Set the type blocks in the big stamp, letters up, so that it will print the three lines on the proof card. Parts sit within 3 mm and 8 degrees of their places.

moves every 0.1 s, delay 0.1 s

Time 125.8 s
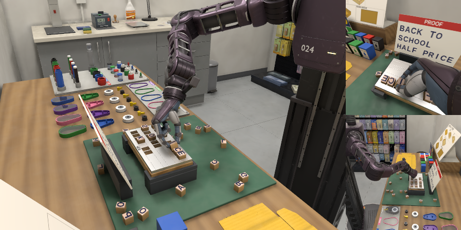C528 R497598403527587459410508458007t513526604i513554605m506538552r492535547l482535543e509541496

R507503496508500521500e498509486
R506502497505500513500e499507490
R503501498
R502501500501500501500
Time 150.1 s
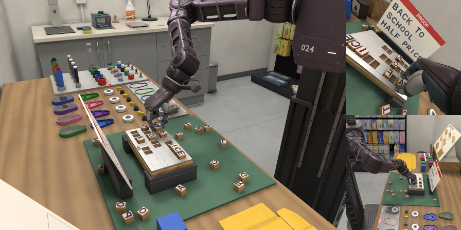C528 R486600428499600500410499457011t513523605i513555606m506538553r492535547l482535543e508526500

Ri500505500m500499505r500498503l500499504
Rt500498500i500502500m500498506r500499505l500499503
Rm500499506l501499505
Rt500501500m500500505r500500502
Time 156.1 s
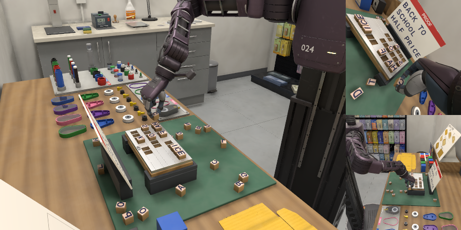C528 R482594440501599516421510440007t513526605i513553605m506538553r492535548l482534544e511521506

R490493462512513499500
R491498462510511499500
R493500469508509499500
R496502480505506499500
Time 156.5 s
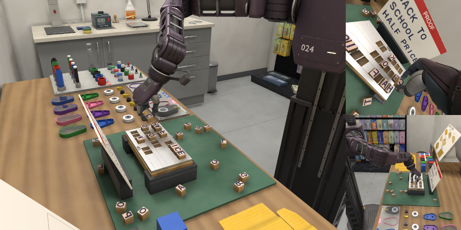C528 R479592428506596528413519454007t513526605i513553605m506538553r492535547l482535543e503519489

R498503490503503500500
R500503496501501500500
hold
hold
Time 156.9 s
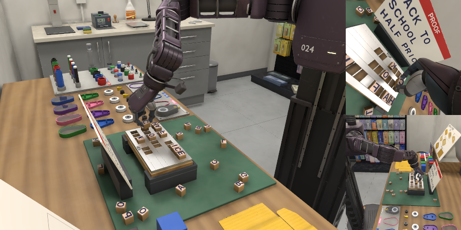C528 R477593422509594533411522460007t513526605i513553605m506538553r492535547l482535543e501520480

hold
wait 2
R501504501
R502508501
R502510502
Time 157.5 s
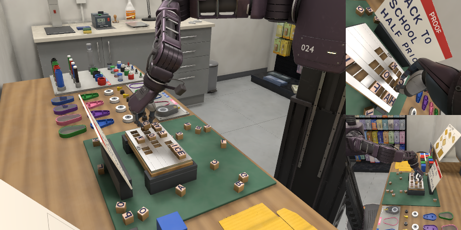C528 R478595422509594533411522460007t513526605i513553605m506538553r492535547l482535543e501521480

R502508502
R502506502
R501504500
R500502497500500501500
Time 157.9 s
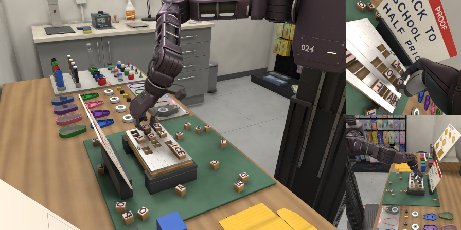C528 R478597423509594533411522460007t513526605i513553605m506538553r492535547l482535543e501522480

R500501495499500501500
R501501499490500503500
R502501505480500505500
R503503508476500506500
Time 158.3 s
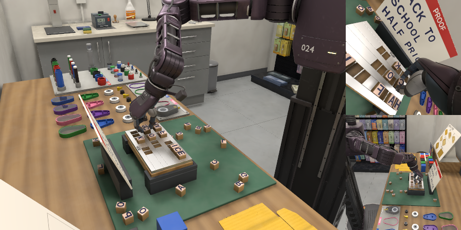C528 R478598422505598521410514458007t512525605i513553605m506538553r492535547l482535543e502523485

R503504508478500506500
R502503505486500504500
R502502502
hold
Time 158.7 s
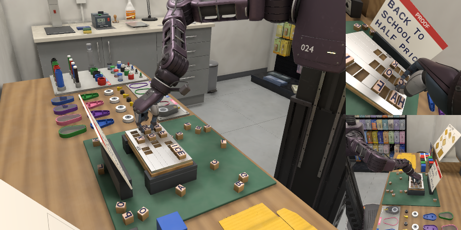C528 R478600424499600501410500457007t513525605i513553605m506538553r492535547l482535543e506526495

hold
R501500500
hold
hold
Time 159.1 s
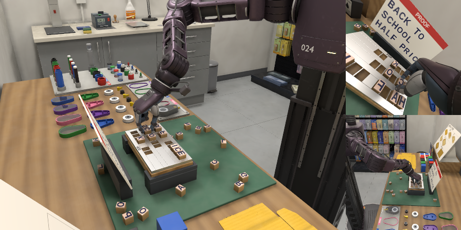C528 R478600424499600500410500457007t513525605i513553605m506538553r492535547l482535543e506526495

Rt501507498i501494498
R500499499t500499500i500499500
Rt500498500i500502500
Rt500496500i500504500
Rt500496500i500504500
hold
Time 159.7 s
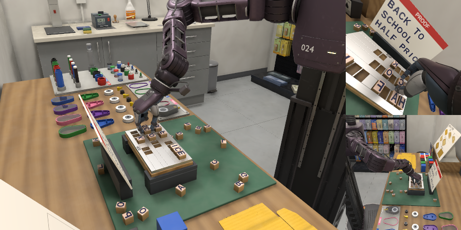C528 R478600424500600500410500457011t513523605i513556605m506538553r492535547l482535543e506526495

hold
Rt500497500
Rt500496500
R502496500
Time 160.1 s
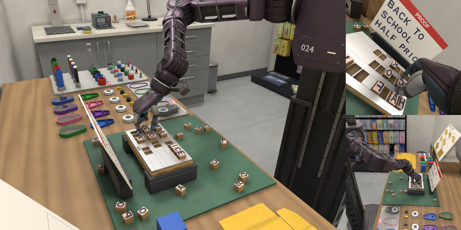C528 R478600424500600500410500457014t513522604i513558605m506538553r492535547l482535543e506526495

R502488500t500496500
R505482497499499500500e501491505
R510480493498499500500t500499500m500500502r500500501l500500501e500490502
R521483485497498499500t500501500m500499505r500500503l500499503
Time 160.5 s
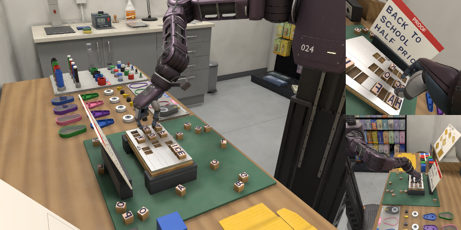C528 R479594423500600499410499456017t513518604i513558605m506538553r492535547l482535543e506523496

R532488477496497497500t500502500m500498506r500499503
R541494471494496496500m499499506r500499506l500498504
R546500469494496496500m499500505r500499504l500500503
R548505467493496496500r500499504e493510474
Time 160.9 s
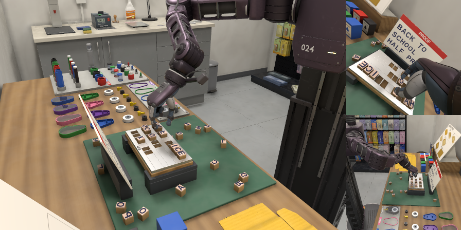C528 R494591412504600492412500452015t513520604i513558605m505536560r492534553l482533547e504525491

R548511467493496496500r500500502l500500501e493513470
R548514467493496496500l500500501
R547516468493496496500r500500501l501499502
R547517468493496495500
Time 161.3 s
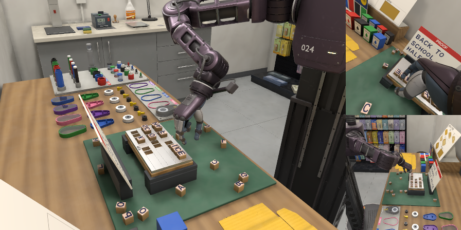C528 R513596399510598483415500447015t513520604i513558605m505536562r492534555l482533549e502532478

R547517467493496495500e503526463
R545516469494496496500e505525463
R542516471494496496500e508524466
R534514477495497497500
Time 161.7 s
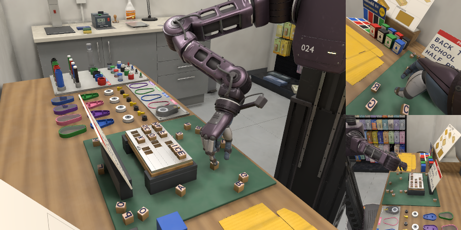C528 R531603386517595476418500443015t513520604i513558605m505536562r492534555l482533550e504542463

R524511484496498498500
R515509491498499498500
R507507496
R503505499
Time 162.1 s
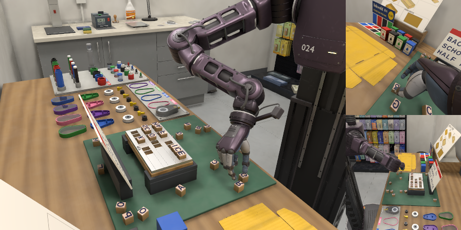C528 R537607381520594473419500441015t513520604i513558605m505536562r492534555l482533550e506547458

hold
hold
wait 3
R500505499
R500510499500500501500
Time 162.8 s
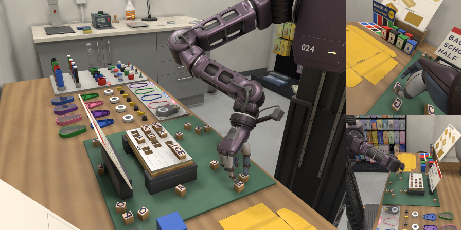C528 R538608381520594473419500441015t513520604i513558605m505536562r492534555l482533550e507548458

R501513499
R502513500
R501511500
R501507500e500501499
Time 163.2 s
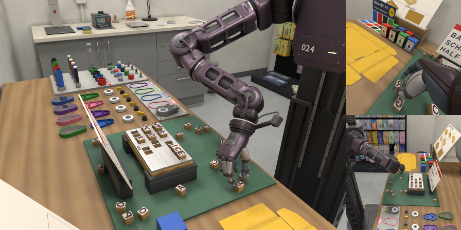C528 R537613381520594473419500441015t513520604i513558605m505536562r492534555l482533550e508552458

R501503499
R501501499
hold
hold
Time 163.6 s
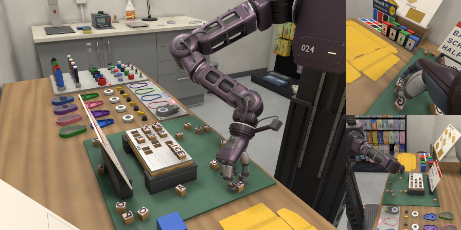C528 R537614381520594473419500441015t513520604i513558605m505536562r492534555l482533550e508551457

hold
Rt500504500i500495500
hold
Rt500504500i500494500
Rt500504500i500494500
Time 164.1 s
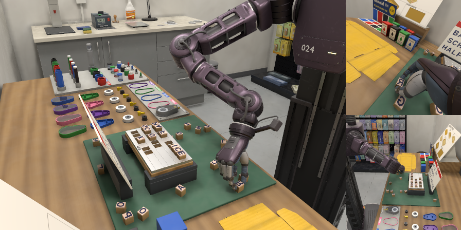C528 R537614381520594473419500441010t513523604i513554606m505536562r492534555l482533550e508551457

Rt500499500i500498499
Rt500505499i501494498r500500499
Rt501510497i502489496m500500498r500500498l500500498
Rt501515496i502488496m500500497
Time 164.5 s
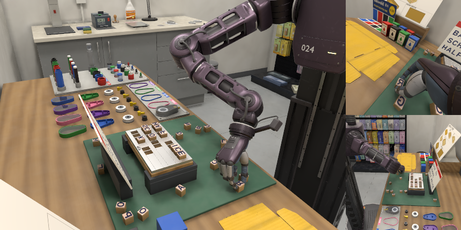C528 R537614381520594473419500441009t513523604i513552605m505536562r492534555l482533550e508551457

Rt501514496r500500497
Ri502488496m500500497l501500498
Rr500500498
Rm500500497r500500498l501500498
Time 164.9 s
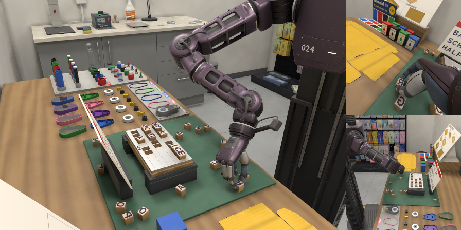C528 R537614381520594473419500441008t513524604i513552605m505537558r492534552l483533547e508551457

R501495500r500500498l500500498
R501487500
R497481502500500499500m500500498r500500498l500500498
R490478506499501497500
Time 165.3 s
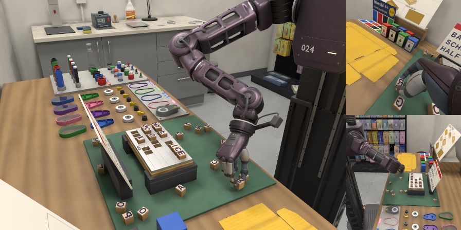C528 R537610381520594472419500441008t513524604i513552605m505537556r492533550l482533545e507549458

R478477513498502495500
R467476520498503492500t502513496m500500498r499501499l500501499e489471540
R458476525498504490500e491466549
R454477527497505490500e496466551
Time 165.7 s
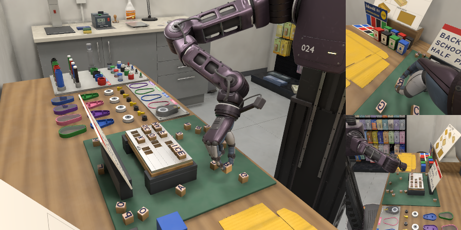C528 R525601389528591469417507444007t513524604i513552605m505537554r492534548l482534544e503539473

R453478528497506490500m500501499r500501499l500501499e501469550
R453481529497506490500e505472545
R454486528497506490500
R457491526497506491500
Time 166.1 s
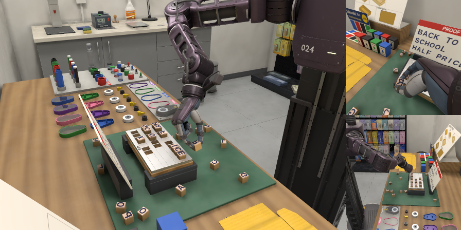C528 R506593400538585462415516451008t513524604i513552605m505538553r492535548l482534543e505528491

R464496521497505492500
R473499516498504495500
R484502509499502497500
R493503504
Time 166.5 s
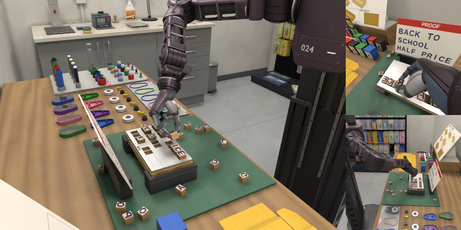C528 R495592407542580457414522455008t513524604i513552605m505538553r492535548l482535543e506524497

R498503501
hold
R501501500
hold
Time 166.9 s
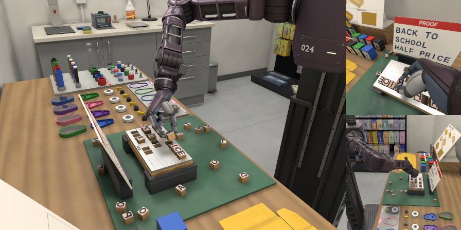C528 R494593408543580457414522455008t513524604i513552605m505538553r492535548l482535543e506525497

hold
hold
R502505500500501500500
R503510500
R503511499
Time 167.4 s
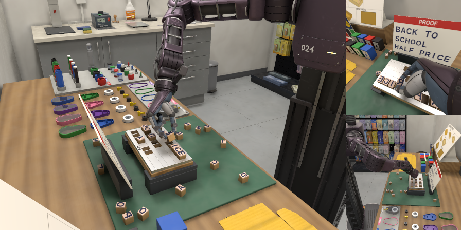C528 R494595408542580457413522455008t513524604i513552605m505538553r492535548l482535543e506526497

R504508498
R503505498
R502504499
R498502501
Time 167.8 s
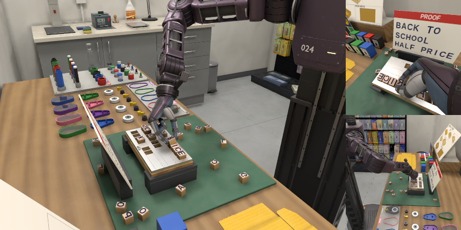C528 R495598407542580457413522455008t513524604i513552605m505538553r492535548l482535543e506527496

R496501502501500501500
R500501500505500509500
R505502498508500518500
R508502497509500523500
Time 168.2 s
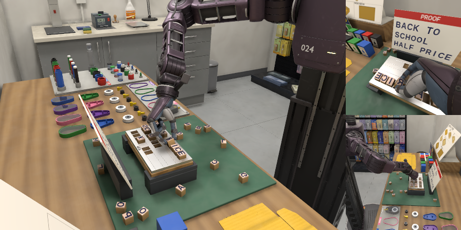C528 R494599408533587462411514456008t514524604i514552605m505538553r492535548l482535543e506529495

R507502496508500521500e498509491
R505502497505500514500e497503491
R503502498e499503495
Re500501499
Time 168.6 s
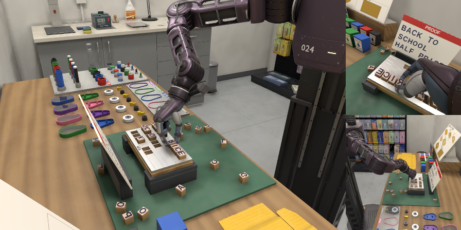C528 R495600407514594469410500457008t514524604i513552605m505538553r492535548l482535543e506531492

hold
hold
Rt501510497i501491497r500501499
Rt500503499i500497499r500501500
Rt500499500i500501500r500499500
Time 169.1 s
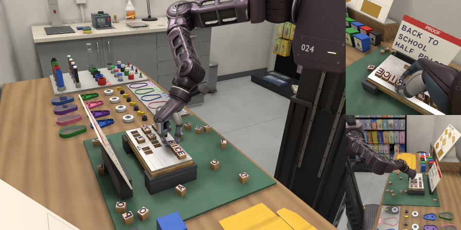C528 R495600407515594469410500457008t514524604i513552605m505538553r492535547l482535543e506531492

Rt500497500i500503500r500499500
Rt500496500i500503500
Rt500497500
Rt500499500i500503500m500499502r500500502l500500501
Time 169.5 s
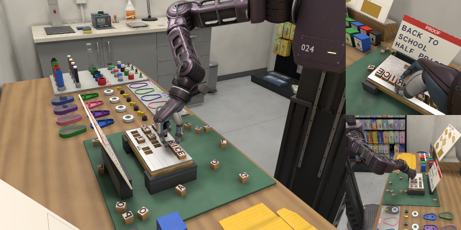C528 R495600407515594469410500457013t513521604i513555605m505538553r492535547l482535543e506531492

Rm500499506r500499503l500499502
Ri500502500m500498506r500501504l500499505
Rt499500500m500499506r500499505
Rm500500504
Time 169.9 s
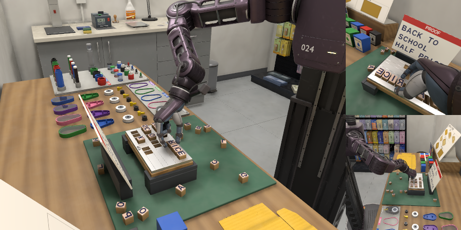C528 R495600407515594469410500457014t513520604i513558605m505536558r492534551l482533546e506531492

Rm500501503r500499504
Rr500500502l500500501
Rl500500501
R501496500m500500501l501499502
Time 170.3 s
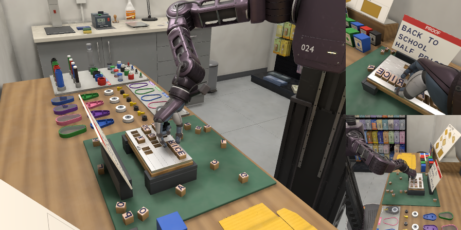C528 R495600407515594469410500457015t513520604i513558605m505536562r492534555l482533548e506531492

R501488500r500500501
R500483496501499501500l500500501
R499482491504497502500
R497486482508493504500
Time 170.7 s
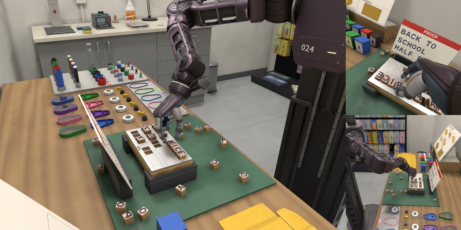C528 R495595406514595471411499455015t513520604i513558605m505536562r492534556l482533550e505529492

R495491472511489506500
R493496463514486509500
R492500458517484512500e490487442
R492501455517483513500
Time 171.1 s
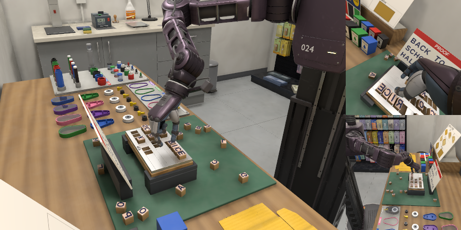C528 R492593395508599488418500442015t513520604i513558605m505536562r492534556l482533550e502526480

R491500454515483514500
R491501452512486512500
R490502449509489510500
R489503448506493507500
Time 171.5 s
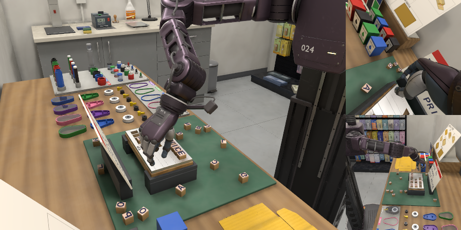C528 R487594374490599509434501425015t513520604i513558605m505536562r492534556l482533550e502523450

R488503450e516506450
R489506458500499502500e516509460
R491510470e514513470
R493516485e510515483
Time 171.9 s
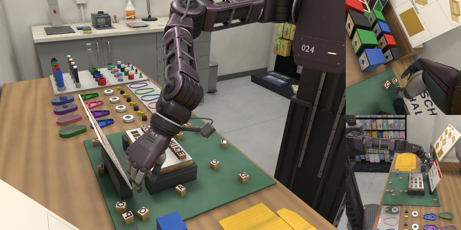C528 R482596357487598512436501423015t513520604i513558605m505536562r492534556l482533550e508526433

R495521500e505513495
R497523508e501514502
R499521509
R500516506
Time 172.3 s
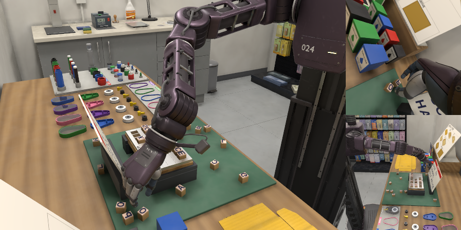C528 R480605359487598511436500423015t513520604i513558605m505536562r492534556l482533550e509532432

R501509503
R501505501
hold
hold
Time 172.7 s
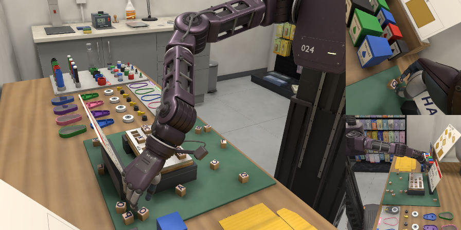C528 R480608359487598511436500423015t513520604i513558605m505536562r492534556l482533550e509533433

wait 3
R502504500
R502509500
R502512500
R501512500
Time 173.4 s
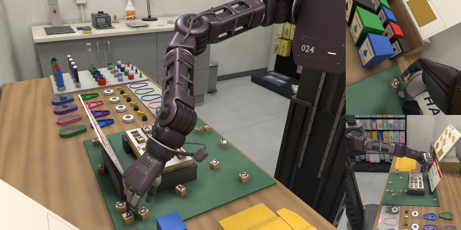C528 R480610359487599511436500423015t513520604i513558605m505536562r492534556l482533550e510536432

R501510500
R501507500
hold
hold
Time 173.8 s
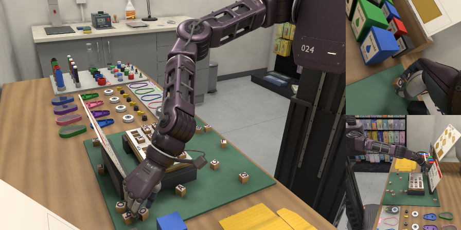C528 R480614359487598511436500423015t513520604i513558605m505536562r492534556l482533550e511538431

hold
Rt500504500i500496500
hold
Ri500495500
Rt500503500i500495500
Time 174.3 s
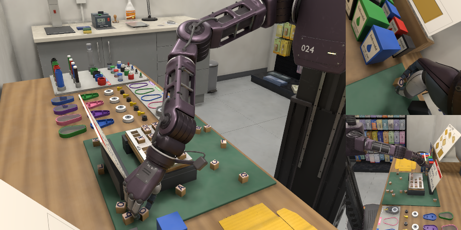C528 R480614359487598511436500423010t513523604i513555605m505536562r492534556l482533550e511538431

Rt500503500i500495500
Rt500502500i500497499
Rt501507498i501493497m500500498r500500498l501500499
Rt501512496i502488495m500500497l501500498
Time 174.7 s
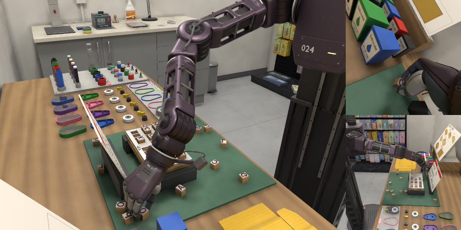C528 R480614359487598511436500423009t513524605i513553605m505536562r492534556l482533550e511538431

Rt501513496r500500497
Rt501513496i502488496m500500497l500500498
Rm500500497r500500498l500500498
Rr500500498
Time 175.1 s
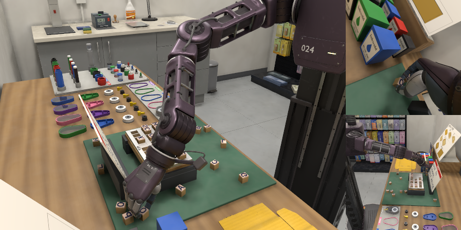C528 R480614359487598511436500423007t513525604i513552605m505537558r492533552l482533547e511538431

R501498500m500500497r500500498l500500498
R502491500
R501480499500501500500m500500497r500500498l500501498
R500466498e493476503
R499456497r500500498l500501498
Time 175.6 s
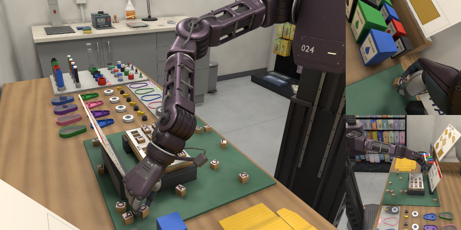C528 R480609359487599511436500424007t513525604i513552605m505537555r492533550l482534545e509533432

R499454498m500501499r500501498
R499459500
R498468507
R499478517
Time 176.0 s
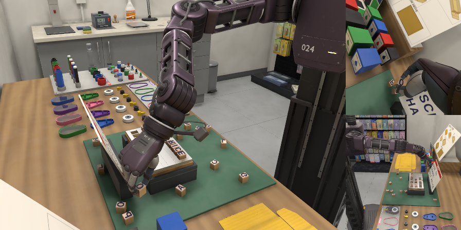C528 R479592359487599511435500424008t513525604i513552605m505537553r492534548l482534543e506523436

R500490531500502498500m500500499r499501499l500501499e488488530
R501498543500505495500e487492538
R500503553500511490500e488494545
R500505558499517485500e490497547
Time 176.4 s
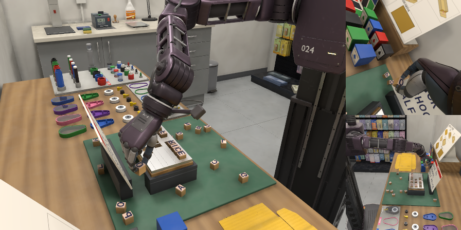C528 R479589372491599511432502427008t513525604i513552605m506537553r491535547l482535542e501520450

R500506557498521482500
R500506552497522482500
R500504541497519486500
R500504528498513490500
